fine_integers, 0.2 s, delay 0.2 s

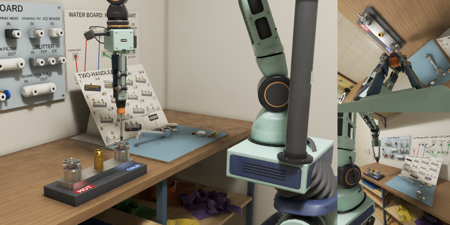R 418 238 256, -1 -1 -100, 86 -50 0, 31. Base. Camera -403 1182 467, 55 -81 -21, -82 -57 1
41811,23801,25632,27211,15655,-136,3107,0,0,0

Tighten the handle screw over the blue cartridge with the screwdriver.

41996,23700,25125,31044,4870,-133,0,-15,-15,-1
